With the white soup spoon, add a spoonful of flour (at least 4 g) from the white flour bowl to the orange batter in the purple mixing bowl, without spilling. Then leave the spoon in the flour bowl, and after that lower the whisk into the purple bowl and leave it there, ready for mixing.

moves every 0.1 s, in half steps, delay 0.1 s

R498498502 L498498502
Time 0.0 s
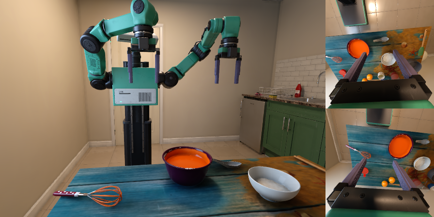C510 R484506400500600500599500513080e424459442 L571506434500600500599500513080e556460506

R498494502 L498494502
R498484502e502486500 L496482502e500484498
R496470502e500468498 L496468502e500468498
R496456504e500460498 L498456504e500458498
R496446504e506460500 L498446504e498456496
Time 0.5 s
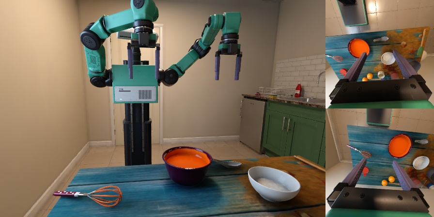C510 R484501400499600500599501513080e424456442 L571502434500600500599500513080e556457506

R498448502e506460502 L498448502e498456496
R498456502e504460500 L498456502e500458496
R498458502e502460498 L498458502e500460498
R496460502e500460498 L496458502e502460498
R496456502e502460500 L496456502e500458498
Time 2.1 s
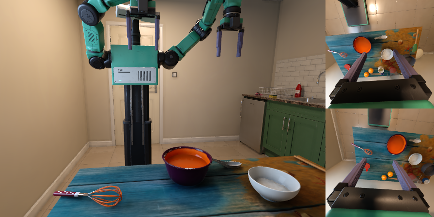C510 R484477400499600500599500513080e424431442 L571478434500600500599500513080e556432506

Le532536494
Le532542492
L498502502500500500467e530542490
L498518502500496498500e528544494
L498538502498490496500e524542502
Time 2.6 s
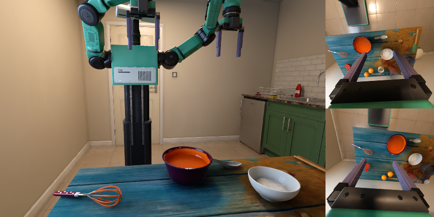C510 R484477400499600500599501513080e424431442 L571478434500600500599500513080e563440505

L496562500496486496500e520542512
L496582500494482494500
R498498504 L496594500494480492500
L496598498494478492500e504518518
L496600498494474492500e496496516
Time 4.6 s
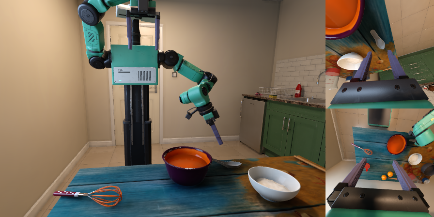C510 R484477400499600500599500513080e424430442 L565572427546589500511494599047e563507495

L494546498494470488500
L496532500496480492500
L496516500496490496500
hold
hold
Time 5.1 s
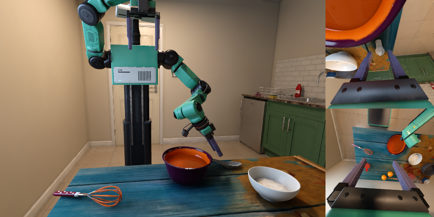C510 R484477400499600500599500513080e424430442 L563584425553585507487500599047e554517489

hold
hold
L498498504
hold
L498496504
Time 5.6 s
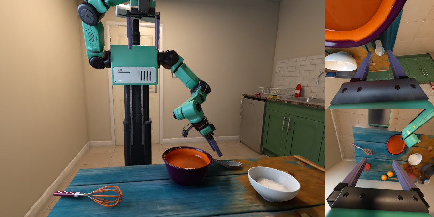C510 R484477400499600500599500513080e424430442 L563584426553585507487500599047e555517490

hold
hold
hold
L498514500500500502500
L498530500498500506500e498502496
L500540500498500508500e498502496
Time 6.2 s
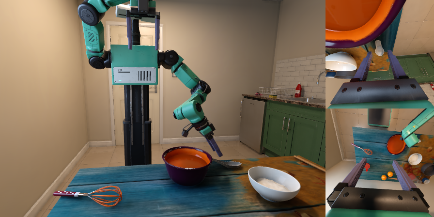C510 R484477400499600500599500513080e424430442 L563585426552585507487500599047e554517490

L500542498498500508500
L498536500498500506500
L496528500500500504500
L496514500
L498502502
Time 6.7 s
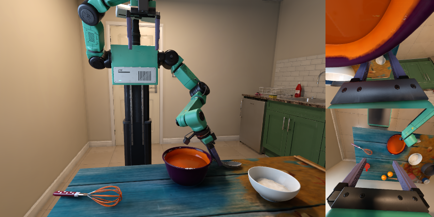C510 R484477400499600500599501513080e424430442 L563595425547588507486500599047e553519489

hold
L500498502498500502468
hold
hold
hold
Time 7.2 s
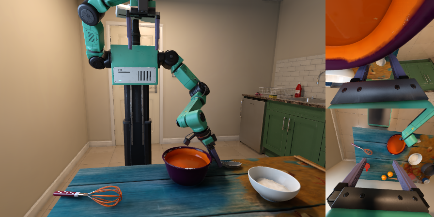C510 R484477400499600500599500513080e424430442 L564596425546589506486500599042e553519489

hold
hold
L498496502500500498493
L498496502500500498504
hold
hold
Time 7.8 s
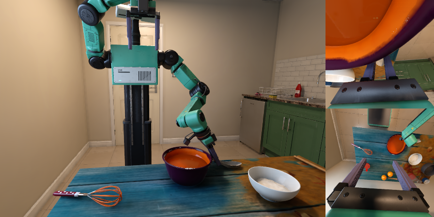C510 R484477400499600500599500513080e424431442 L564596425547588506486500599019e553519489

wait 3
L498478502500502502500
L498454502
L498430504500500502500
L500412502500500504500
L502404490496504508500e532462504
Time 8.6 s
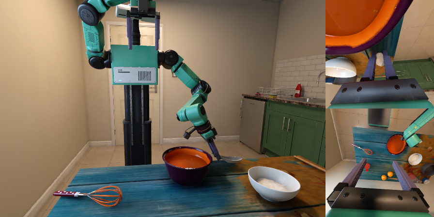C510 R484477400499600500599500513080e424431442 L563587425545589505487500599019e556516491

L504406472492506514500e532460500
L510422446486508522500e522468492
L517442422480512528500e512476486
L523458406472512534500
L525468402466508536500
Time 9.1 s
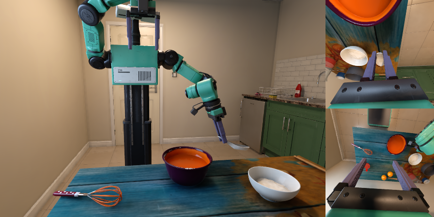C510 R484477400500600500599500513080e424430442 L566566414530595493494509599019e563507491

L525476408460502534500
L525480416458498532500
L525484424458496532500
L523490430458492532500
L520500446462488528500
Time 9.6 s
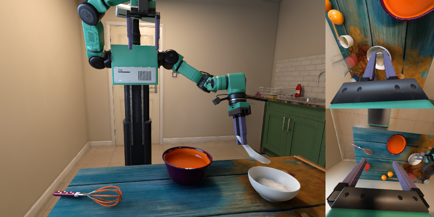C510 R484477400500600500599500513080e424430442 L573560390498591460488540591019e562507488

L516508462468488522500
L510512478476490516500
L504512490484492510500
L500506498492496506500
hold
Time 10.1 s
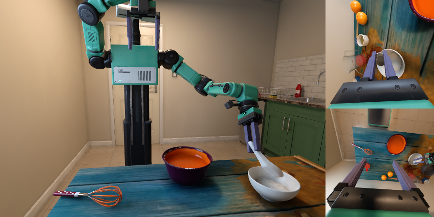C510 R484477400499600500599500513080e424430442 L577562379487576437471558576019e559512488

L498498502
hold
L498500502
L496518500500500498500
L494538498
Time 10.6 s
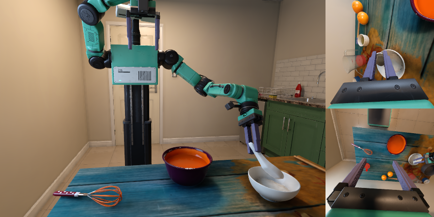C510 R484477400499600500599500513080e424430442 L577562379486575436469558575019e559512488

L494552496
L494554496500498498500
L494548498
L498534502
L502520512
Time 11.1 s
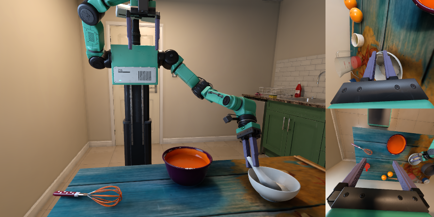C510 R484477400499600500599500513080e424430442 L576576378487576436470558575019e554516484

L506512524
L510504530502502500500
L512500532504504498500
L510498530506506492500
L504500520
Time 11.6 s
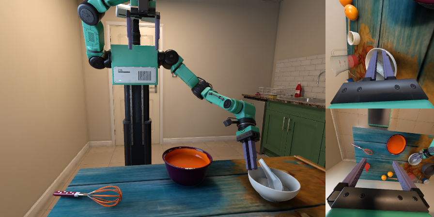C510 R484477400499600500599500513080e424430442 L579579383487577437471558576013e555516487

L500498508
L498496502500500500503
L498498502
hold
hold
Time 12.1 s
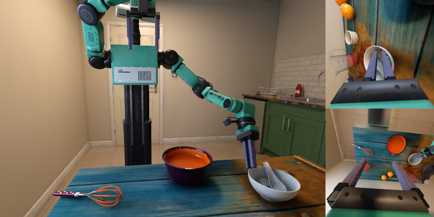C510 R484477400500600500599500513080e424430442 L580580386488578439474557578013e556515489

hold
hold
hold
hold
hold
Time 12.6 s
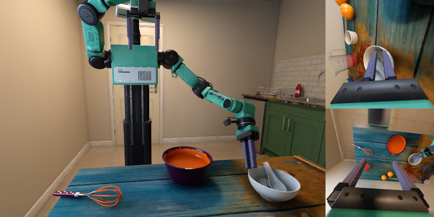C510 R484477400499600500599500513080e424430442 L580580386488578439474557578016e556515489

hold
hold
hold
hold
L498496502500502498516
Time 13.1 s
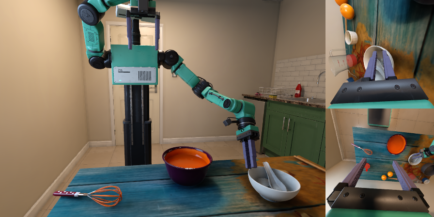C510 R484477400499600500599500513080e424430442 L580580386488578439474557578016e556515489

L500490502500508494500
L504482502500516486500
L510472504500528478500
L514464504500536472500
L516462504500540470500
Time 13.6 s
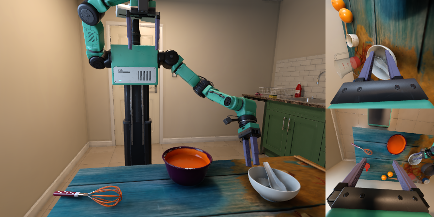C510 R484477400499600500599500513080e424430442 L581576386488579440490559580032e558513489

L516462504500542468500
L516468506500542466500
L516472504500542466500
L516478504500542468500
L516482504500542468500
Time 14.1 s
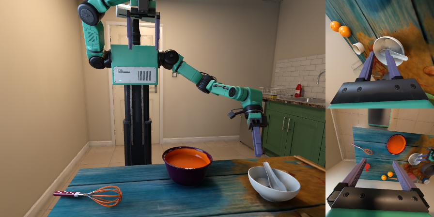C510 R484477400499600500599500513080e424430442 L586568386491583445539554575032e562507488

L516488504500540468500
L518494504500540466500
L518498504500542466500
L516498502500542468500
L516498502500542468500
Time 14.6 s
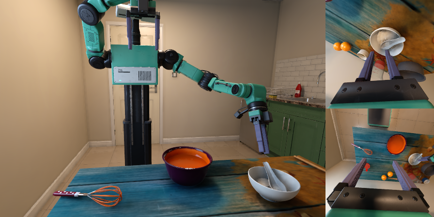C510 R484477400499600500599500513080e424430442 L592566387496585448579535551032e563504486

L516500504500542466500
L514502504500542466500
L516502504500542466500
L516502504500540466500
L514502502500540468500
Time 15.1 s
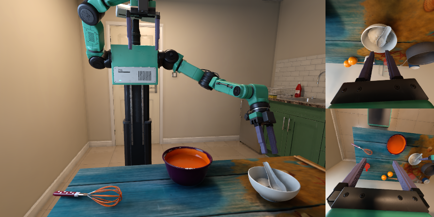C510 R484477400499600500599500513080e424430442 L597567387502586449599507514032e564503485

L510498502500538472500
L508492502500532476500
L504490502500522480500
L500488502500516486500
hold
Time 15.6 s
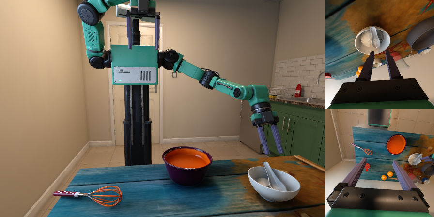C510 R484477400499600500599500513080e424430442 L600566387507585448597482483032e565502486

hold
L496498502498500500500
hold
hold
L498496502
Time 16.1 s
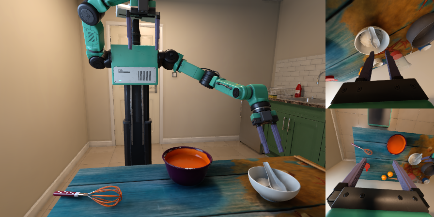C510 R484477400499600500599500513080e424430442 L600566387507585447596479479032e565501486

hold
hold
R496508502e504512498 L496506502e500508496
R496524502e504528498 L498522502e500522496
R498538502e504540498 L498536502e498538496
R498542502e504544498 L498542502e498544496
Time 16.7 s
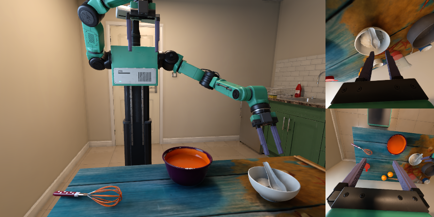C510 R484480400500600500599500513080e424433442 L600568387507585447596479480032e565503486

R498538504e504544500 L498538502e498542496
R496528504e504536500 L498524502e500534498
L498508504
hold
hold
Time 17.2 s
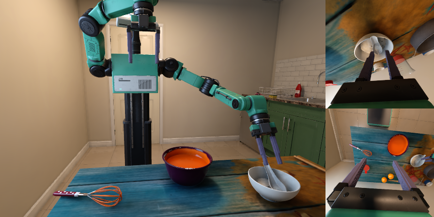C510 R484488400499600500599501513080e424442442 L600577387507585447596479480032e565512486

hold
hold
hold
hold
hold
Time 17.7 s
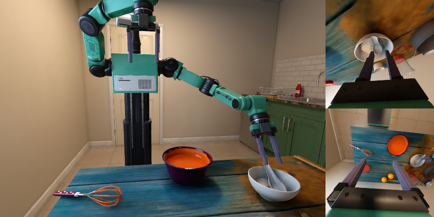C510 R484488400499600500599500513080e424442442 L600577387507585447596479479032e565512486

hold
hold
hold
hold
L492514502500500500503
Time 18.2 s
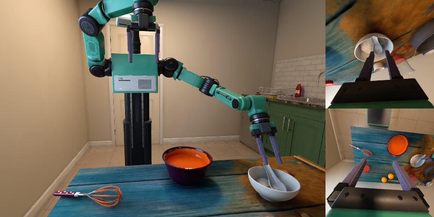C510 R484488400499600500599500513080e424442442 L600577387507585447596479479032e565512486

L488532500
L492540500502500498500
L496540502
L502534502
L504528504
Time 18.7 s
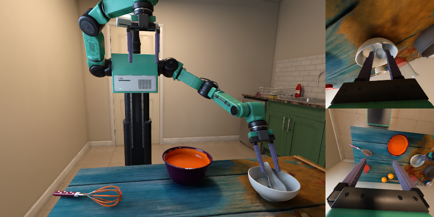C510 R484488400500600500599500513080e424442442 L599585387507585448596479479035e563516484

L500514504
hold
hold
L498496502500500500480
hold
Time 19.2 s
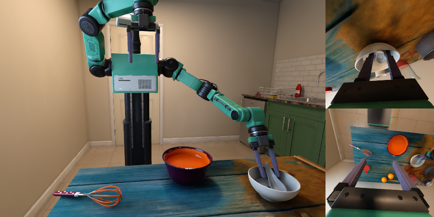C510 R484488400499600500599500513080e424441442 L599590387507585448596479479035e561517482

hold
hold
hold
hold
hold
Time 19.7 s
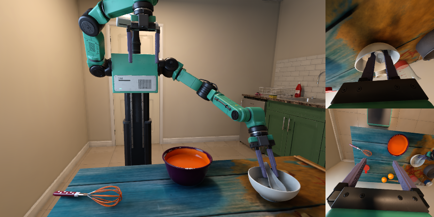C510 R484488400499600500599500513080e424442442 L599589387507585448596479479024e561517482

hold
hold
hold
L498494502
L498480504504500494500
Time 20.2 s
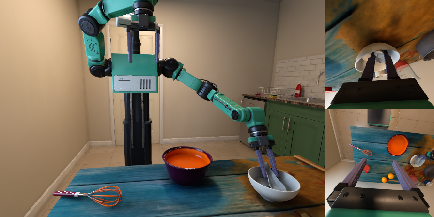C510 R484488400499600500599500513080e424442442 L599589387507585448596479479024e561517482

L498466504510500486500
L500462506516504480500
L502462506520506476500
L506466506522508472500
L506470506522510472500
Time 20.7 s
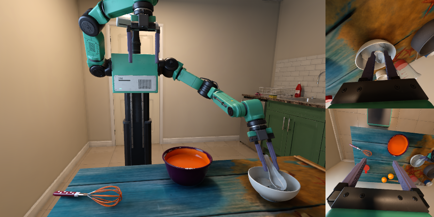C510 R484488400499600500599501513080e424442442 L600582388518589457591469474024e563515482

L504472504522512472500
L504474504522512472500
L504476504522512472500
L502476504522512472500
L502476504522512472500
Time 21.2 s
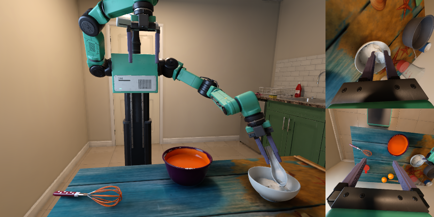C510 R484488400499600500599501513080e424442442 L602575389538589474577454456024e561514477

L500476502522512472500
L500478502520510474500
L498482502518508478500
L498486502512506482500
L498490502508504488500
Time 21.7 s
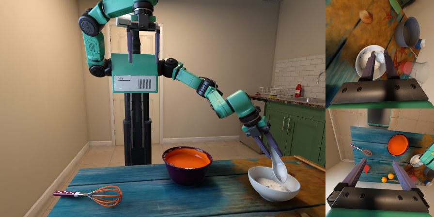C510 R484488400499600500599500513080e424441442 L603570389557581486560448439024e558514471

L498494502504502494500
hold
hold
hold
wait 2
L500518504502500500500
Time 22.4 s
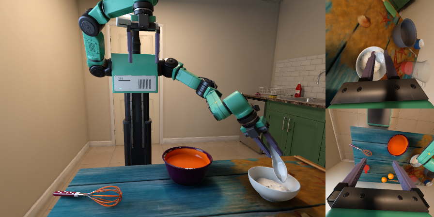C510 R484488400499600500599500513080e424441442 L603569389561578488556447436024e558514470

L502538504504500500500
L502544502
L500542502
L494534504
L486524506496502500500
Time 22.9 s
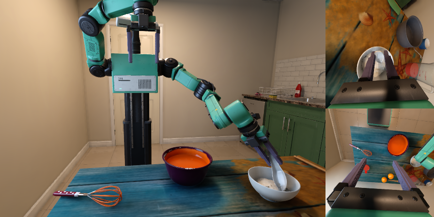C510 R484488400499600500599500513080e424441442 L604579389561579490556448435024e554517467

L478514508490500502500
L470508506488498504500
L466504504492496508500
L464500504494494510500
L462496500498490514500
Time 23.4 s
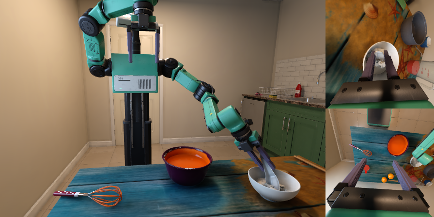C510 R484488400499600500599500513080e424441442 L598583390559579484558445440024e555519471

L464490500500486518500
L470488500500480528500
L476488502494474536500
L482492504486474542500
L488494508480476544500e522488520
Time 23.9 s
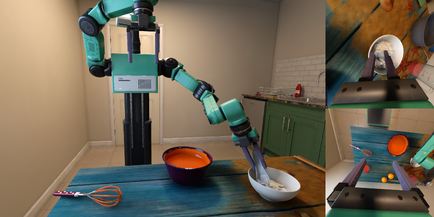C510 R484488400500600500599500513080e424442442 L589582390542590490577459452024e554518469

L494496510472482542500e532488542
L498496510466486540500
L502494512462488540500
L508492512460490538500
L514484510462494532500
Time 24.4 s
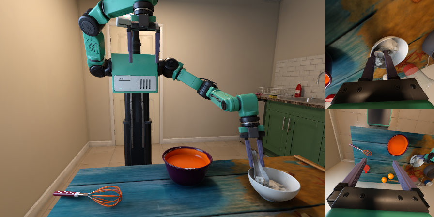C510 R484488400499600500599500513080e424441442 L588581392508595468595484475024e562515482

L518480510468496526500
L516482508476498520500
L510486506482500514500
L504490504490500506500
hold
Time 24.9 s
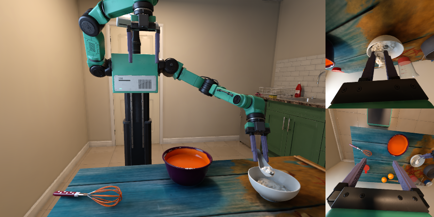C510 R484488400500600500599500513080e424442442 L593577393489582444598500480024e566513493

hold
hold
hold
hold
hold
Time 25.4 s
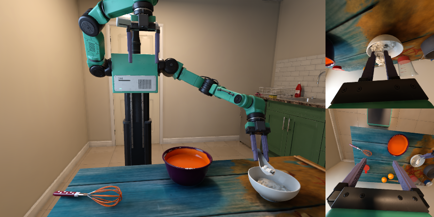C510 R484488400500600500599500513080e424442442 L593577393489581443598500480024e566512493

hold
L496498502e492516496
Le486526494
L490494506500502500500e488522502
L476480514500504500500e496510518
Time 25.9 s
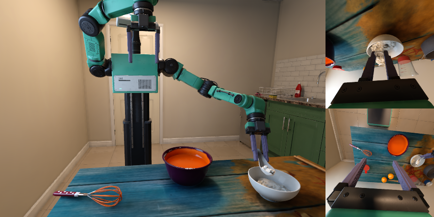C510 R484488400499600500599500513080e424442442 L593577393488581443598500480024e565515493

L460468522500508500500
L444460530502510500500
L430462533502514502500
L418470537504516504500
L410480539508516506500
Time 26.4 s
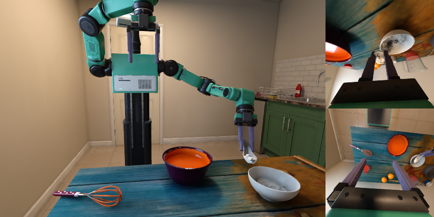C510 R484488400499600500599500513080e424442442 L579569400483582445596501472024e566513503

L406488543510516508500
L402492543510518508500
L402494543512518508500
L404494543516514512500
L408494539526510518500
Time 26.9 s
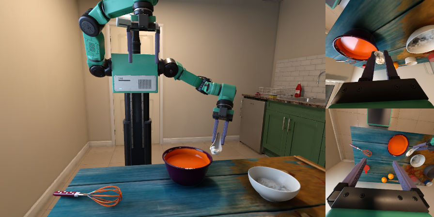C510 R484488400499600500599501513080e424442442 L554566411471585457590510458024e565512511

L422492531536506522500
L444490522544498524500
L464490514548492526500
L476488508550488526500
L478488506548488526500
